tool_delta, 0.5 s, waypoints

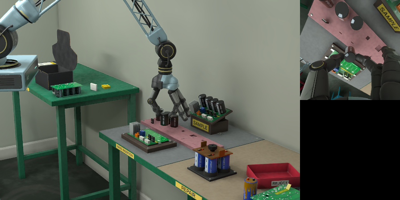R 63 644 2063, -1 100 0, 94 1 -35, 31, tips 0 -28 175, 30 100 175, 0 26 178, -30 102 174. Base. Camera 748, 0 27 96, 100 0 0

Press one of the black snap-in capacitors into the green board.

R482475496500499433485t500511497i500500500m500483494r500506496 B500500500
